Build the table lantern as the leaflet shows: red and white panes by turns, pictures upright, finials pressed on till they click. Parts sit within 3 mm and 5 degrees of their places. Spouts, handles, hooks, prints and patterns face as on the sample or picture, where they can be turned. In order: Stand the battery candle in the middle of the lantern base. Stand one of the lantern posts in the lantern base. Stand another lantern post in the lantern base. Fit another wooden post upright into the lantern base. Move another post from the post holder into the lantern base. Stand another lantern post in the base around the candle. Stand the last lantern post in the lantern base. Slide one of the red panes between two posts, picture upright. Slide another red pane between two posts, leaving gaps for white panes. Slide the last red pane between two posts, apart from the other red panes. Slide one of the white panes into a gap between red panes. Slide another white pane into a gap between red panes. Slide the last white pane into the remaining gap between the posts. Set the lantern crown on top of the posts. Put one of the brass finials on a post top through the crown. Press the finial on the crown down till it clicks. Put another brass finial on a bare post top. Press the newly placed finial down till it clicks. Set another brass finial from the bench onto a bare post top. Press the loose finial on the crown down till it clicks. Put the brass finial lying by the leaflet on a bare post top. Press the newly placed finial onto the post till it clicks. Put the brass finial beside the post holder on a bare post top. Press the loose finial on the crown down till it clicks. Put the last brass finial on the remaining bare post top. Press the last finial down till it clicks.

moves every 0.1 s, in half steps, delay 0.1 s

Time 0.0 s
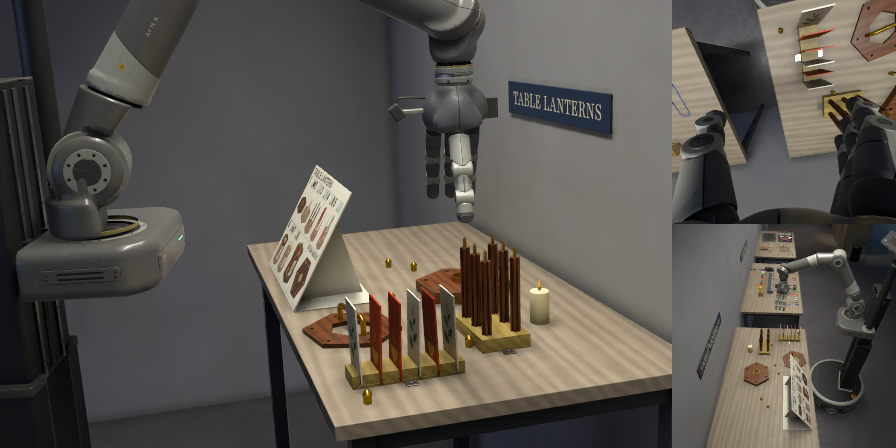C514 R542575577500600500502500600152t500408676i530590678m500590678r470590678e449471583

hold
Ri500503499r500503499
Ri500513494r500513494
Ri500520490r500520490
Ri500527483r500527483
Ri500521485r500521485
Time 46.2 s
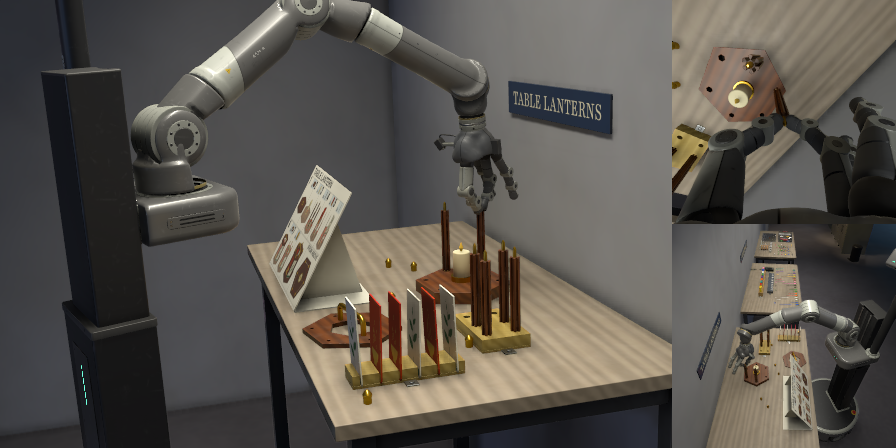C514 R575611724508599508567488573001t500487675i530593677m500511678r470594676e481499703

Rt500506498m500490496
Rt500502499m500496499r500499500
Rt500500499i500501500m500500499r500500499
Rt500498499m500501499r500501499
Rt500497499m500502499
Rt500496500m500503500
Rt500493501i500515492m500506500r500515493
Ri500520488r500520489
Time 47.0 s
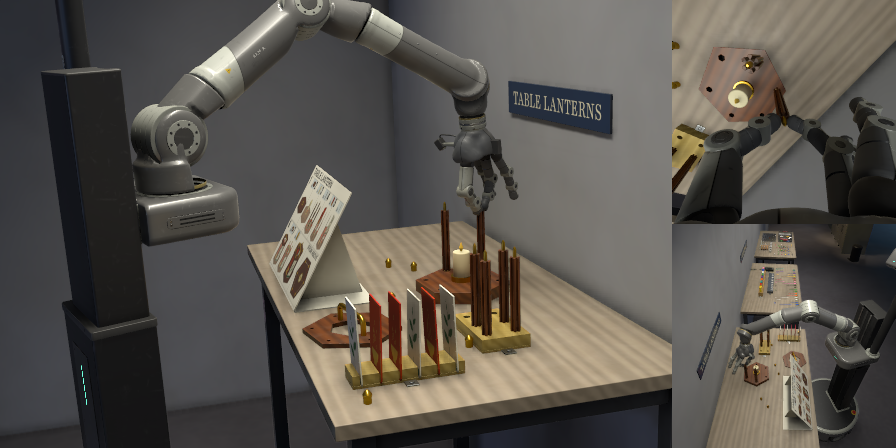C514 R575611724508599508567488573011t500482675i530598675m500516677r470598675e481499703

Rt500496501i500520487
Ri500515489m500502501r500516489
R500498500i500510493r500512491
R500488500i500507495r500508493e495498504
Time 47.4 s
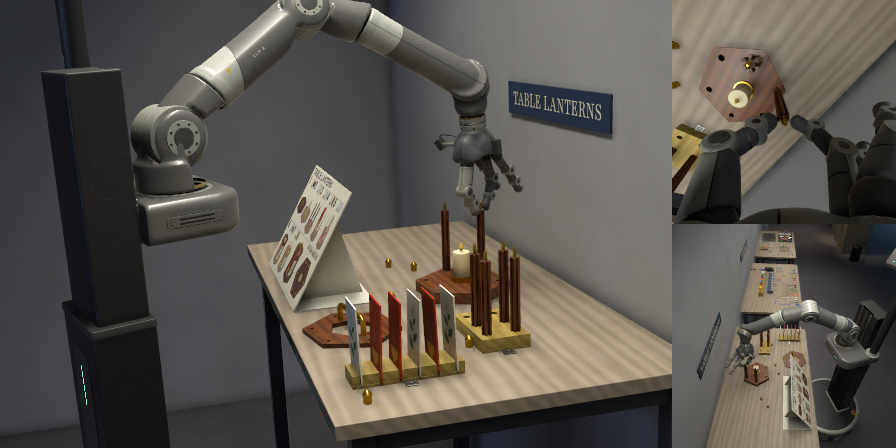C514 R575611724508599508567488573018t500478676i530620661m500520678r470622660e481499703

R499476498i500504497r500503497e493494504
R499458496i500502498r500505496
R497448487500502500500r500505496
R492450460500504500500i500501499
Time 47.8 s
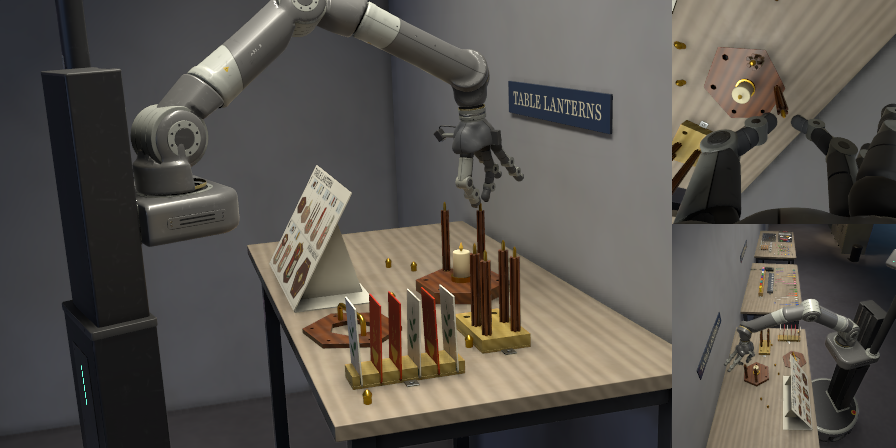C514 R574602723509599508568488573018t500478676i530624658m500520678r470624658e479495702

R486462431501506502500
R483476409501506502500
R481488398500508500500
R479494395498508501500
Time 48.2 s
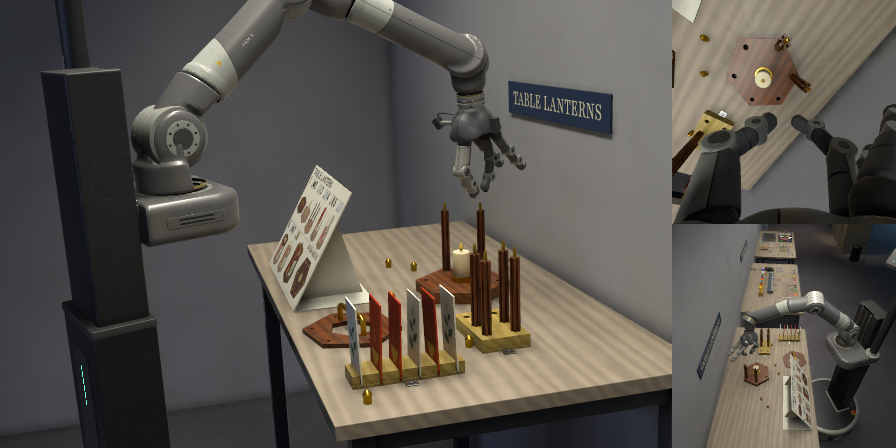C514 R571597704509599509571487569018t500478676i530625657m500520678r470623658e475486694

R479494392498508501500
R479496392500508500500
R479496392500508500500e493480464
R479496392498508501500
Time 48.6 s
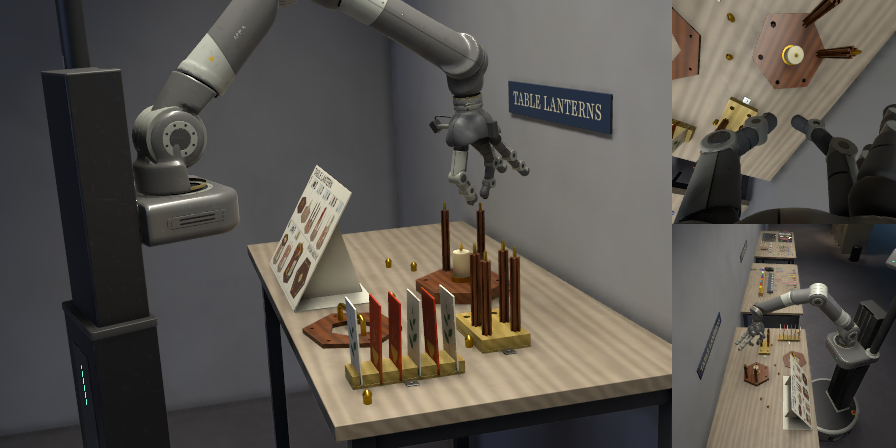C514 R566596681510599508575487565018t500478676i530625657m500520678r470623658e473480685

R480496393498510501500
R479496392500510500500
R479496392500508500500
R479502395500508500500
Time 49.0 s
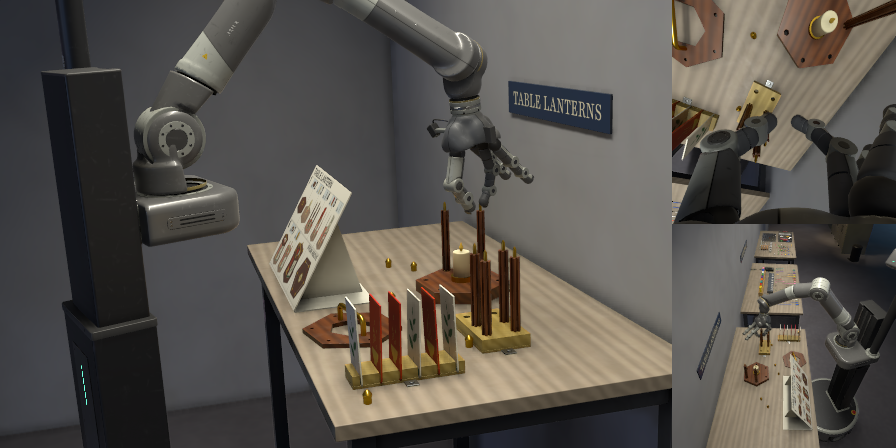C514 R561595657510599508579487560018t500478676i530625657m500520678r470623658e472477675

R480510399498508501500
R484522419498506501500
R488534442500504500500
R494534471
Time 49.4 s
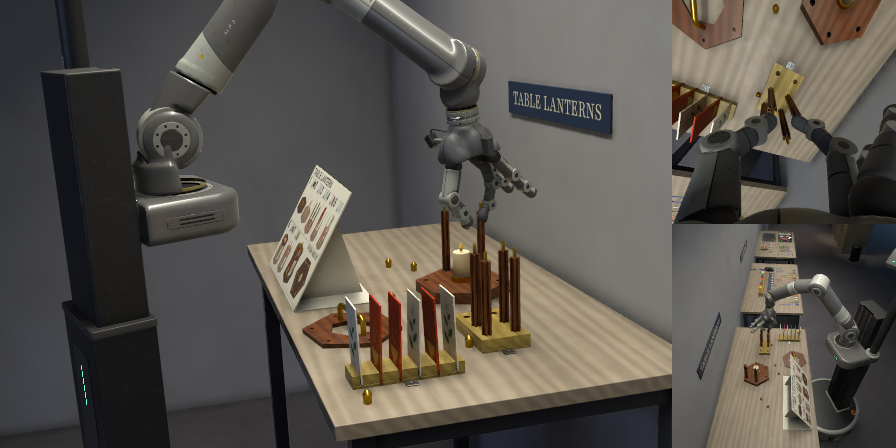C514 R558599639510599507582487556018t500478676i530625657m500520678r470623658e474478668

R498528491
R500514500
R500504500
hold
